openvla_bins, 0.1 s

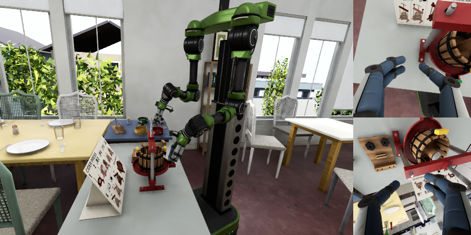R -145 28 1184, -38 92 -12, 25 -2 -97, 51, tips 0 -35 145, 12 33 147, -12 33 146. L -28 207 915, -51 85 8, -22 -22 95, 27, tips 0 23 145, 12 -22 147, -12 -21 146. Base. Camera 1386, 5 -96 -27

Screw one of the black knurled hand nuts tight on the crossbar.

126 133 137 116 155 125 103 128 128 128 128 128 128 128 128 128 128 128 128 128 128 128 56 128 128 128 128 128 128 128 128 128 128 128 128
